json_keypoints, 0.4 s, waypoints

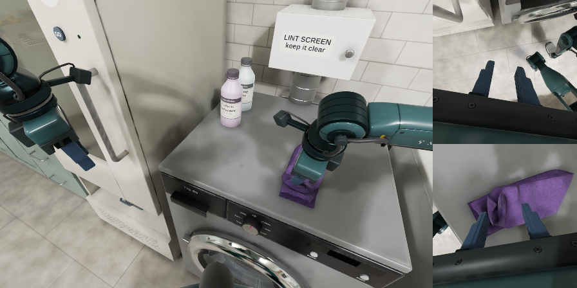R 442 -198 916, 36 -8 -93, 79 -50 35, 53. L 402 262 995, 12 -13 -98, -76 -65 -1, 34. Base. Head 0 41. Camera 114 0 1277, 76 0 -65, 0 -100 0
{"right": {"points": [398.7, -188.9, 1028.0, 413.2, -180.0, 903.8, 470.5, -216.5, 929.1]}, "left": {"points": [387.3, 277.6, 1112.9, 381.3, 244.7, 994.5, 422.0, 279.7, 994.9]}, "base": [0.0, 0.0, 0.000], "head": [0.002, 0.709]}

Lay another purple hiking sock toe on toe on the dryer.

{"right": {"points": [528.9, -279.6, 1041.7, 516.9, -238.8, 923.7, 571.0, -287.0, 923.9]}, "left": {"points": [387.4, 277.4, 1112.8, 381.4, 244.5, 994.5, 422.1, 279.6, 994.9]}}
